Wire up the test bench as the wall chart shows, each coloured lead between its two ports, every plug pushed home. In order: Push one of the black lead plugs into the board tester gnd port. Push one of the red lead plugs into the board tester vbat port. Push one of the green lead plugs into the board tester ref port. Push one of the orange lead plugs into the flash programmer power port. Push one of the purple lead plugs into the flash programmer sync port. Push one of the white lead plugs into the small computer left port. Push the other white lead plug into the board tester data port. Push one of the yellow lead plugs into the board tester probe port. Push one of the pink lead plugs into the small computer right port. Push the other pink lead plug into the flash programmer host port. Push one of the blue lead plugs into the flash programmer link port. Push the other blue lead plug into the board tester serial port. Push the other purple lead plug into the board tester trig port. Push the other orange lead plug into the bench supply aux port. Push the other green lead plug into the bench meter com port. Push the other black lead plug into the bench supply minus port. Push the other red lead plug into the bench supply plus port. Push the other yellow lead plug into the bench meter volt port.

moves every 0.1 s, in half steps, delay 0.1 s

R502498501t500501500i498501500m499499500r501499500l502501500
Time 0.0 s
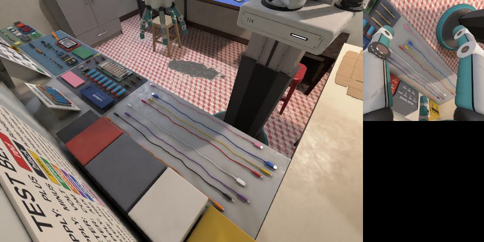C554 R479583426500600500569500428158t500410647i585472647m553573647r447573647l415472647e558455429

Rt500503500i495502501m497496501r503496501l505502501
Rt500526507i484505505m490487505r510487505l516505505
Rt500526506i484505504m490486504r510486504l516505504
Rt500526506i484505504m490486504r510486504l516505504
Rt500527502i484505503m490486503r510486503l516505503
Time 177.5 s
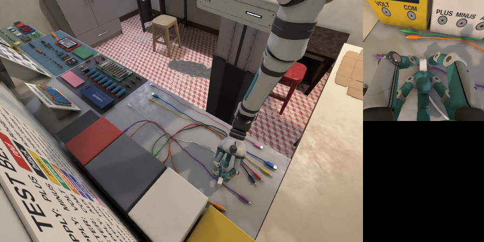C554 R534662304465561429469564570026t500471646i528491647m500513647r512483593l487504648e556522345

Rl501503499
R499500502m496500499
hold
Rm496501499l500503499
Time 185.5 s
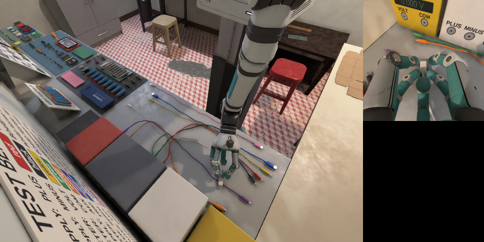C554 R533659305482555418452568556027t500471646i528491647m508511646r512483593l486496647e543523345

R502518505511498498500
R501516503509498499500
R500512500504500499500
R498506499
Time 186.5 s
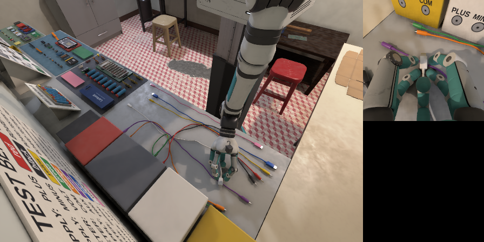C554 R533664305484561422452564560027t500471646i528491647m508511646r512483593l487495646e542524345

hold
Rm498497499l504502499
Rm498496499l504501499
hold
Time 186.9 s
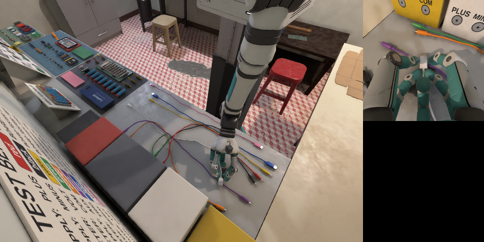C554 R533664305484561422452564560024t500471646i528491647m506508645r512483593l491497646e542524345

Rm498497499
Rm498498499l503501499
hold
hold
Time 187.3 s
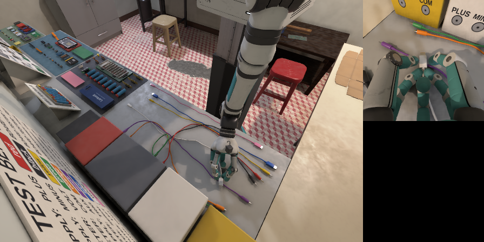C554 R533664305484561422452564560023t500471646i528491647m505507646r512483593l492497646e542524345

Rm498498499
R501494503
R501486503
R501478503
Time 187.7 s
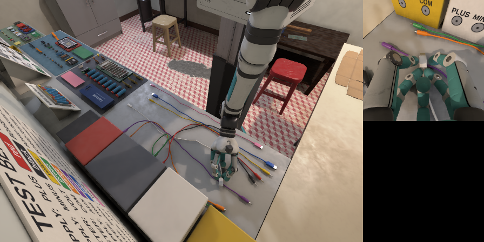C554 R533663305484561422452564560023t500471646i528491647m505507646r512483593l492497646e542524345

R499474502
R499476502
hold
Rl502502499
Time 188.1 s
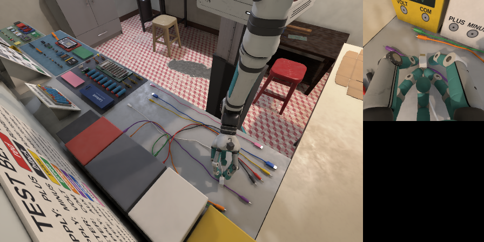C554 R533659305484561422452564560023t500471646i528491647m505506646r512483593l492496646e542519345

hold
hold
hold
R493492508500504500500
R485486514500508500500
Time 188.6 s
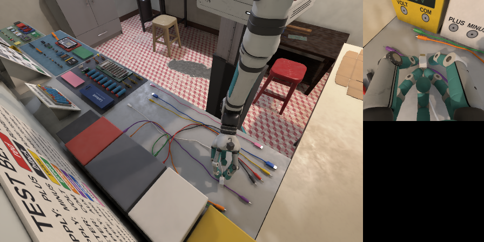C554 R533659305484561422452564560023t500471646i528491647m505507646r512483593l492497646e542519345

R473480522500512500500
R460474530498518499500
R448464539498524499500
R437458548497528501500
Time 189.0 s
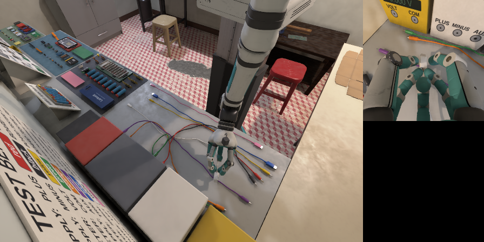C554 R527655309477561424458564564023t500471646i528491647m505507646r512483593l492497646e540516346

R430456554499530502500
R427458557499532502500
R426460561500530500500
R425464563500526500500
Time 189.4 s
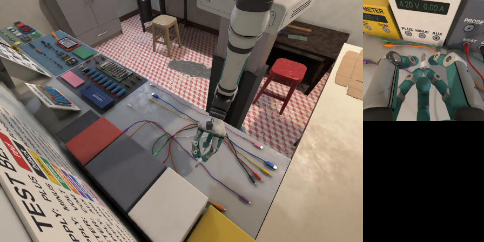C554 R512646320461560430473565571023t500471646i528491647m505507646r512483593l492497646e533508347

R423470564499522502500
R422478566499518502500
R421486568499514502500
R419490567499512502500
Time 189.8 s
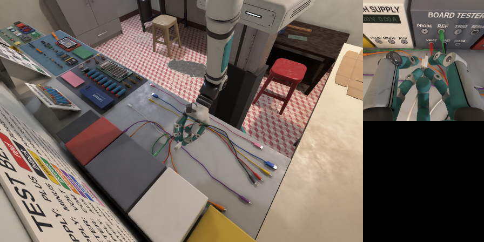C554 R495640333450560438485564575023t500471646i528491647m505507646r512483593l492497646e518503352

R419494569499510502500
R419496567497508501500
R421498570498508499500
R421498570500508500500
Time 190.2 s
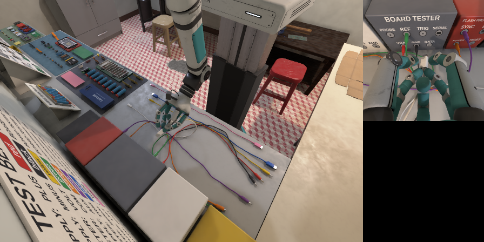C554 R477639347445560441490565575023t500471646i528491647m505507646r512483593l492497646e497503365

R421500568499506502500
R422504566497506501500
R422510566497506501500
R423516564
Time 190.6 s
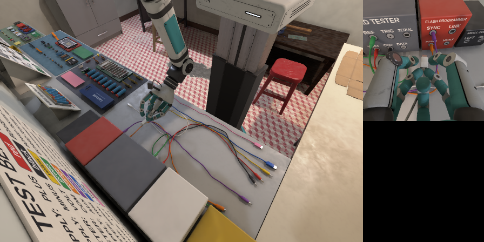C554 R460640361442559444493566575023t500471646i528491647m505507646r512483593l492497646e478503384

R425522559499502502500
R427528553
R427532545497500503500
R428534536497498503500
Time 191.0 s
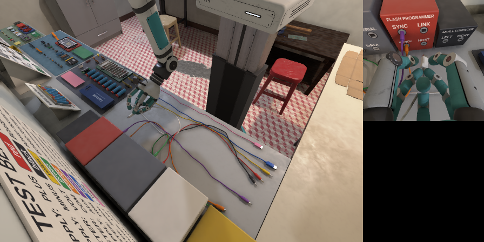C554 R443645373441558444494566575023t500471646i528491647m505507646r512483593l492497646e467507404

R430534524497496503500
R434530513496496505500
R442526503497496503500
R451522496497494503500
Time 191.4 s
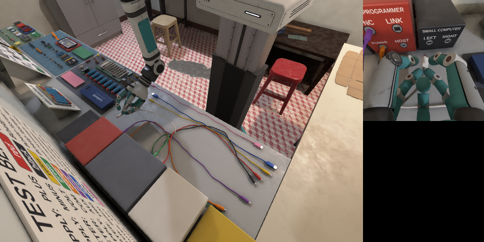C554 R428652379440554441490568573023t500471646i528491647m505507646r512483593l492497646e463516415

R462514489499494502500m498498499
R472508488500496500500
R484504490500496500500
R492502493
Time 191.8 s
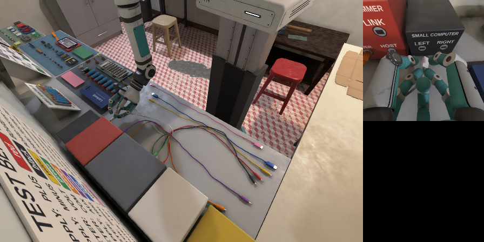C554 R418656376442553438487569571023t500471646i528491647m505507647r512483593l492497647e462521417

hold
hold
hold
hold
hold
